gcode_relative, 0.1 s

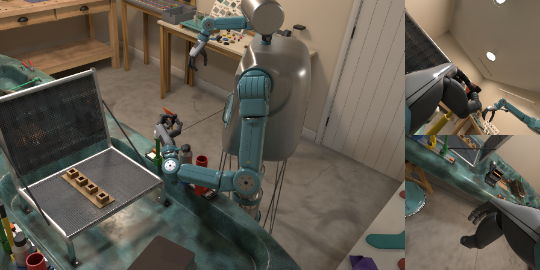R 363 -459 249, -24 -20 -95, 73 61 -31, 43, tips 15 18 125, 24 76 126, 6 76 125. L 325 154 291, -23 -94 27, -92 12 -36, 3, tips 18 -33 107, 18 -58 108, 6 -45 65. Base. Camera -17 1386 1066, 15 -82 -55, -97 -22 6

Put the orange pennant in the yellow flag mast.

T2 G91 G1 X1.2 Y-0.6 Z-1.1 A0.0 B0.0 C0.0 S0.0
